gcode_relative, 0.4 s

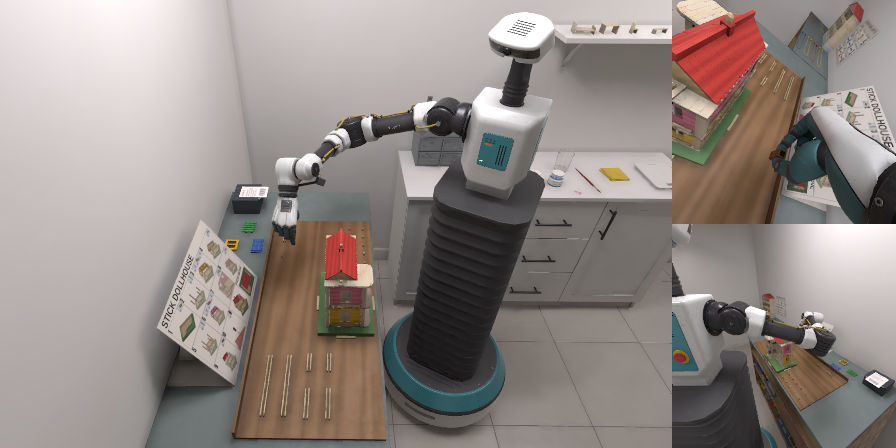R 442 -492 208, 0 1 -100, 90 43 0, 3, tips 15 32 124, 16 55 126, 6 45 65, -10 42 58, -22 41 53. Base. Camera 1265 153 1119, -67 -39 -63, -51 86 0

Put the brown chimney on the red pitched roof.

G91 G1 X17.7 Y62.6 Z64.1 A0.4 B0.1 C-1.2 S0.0
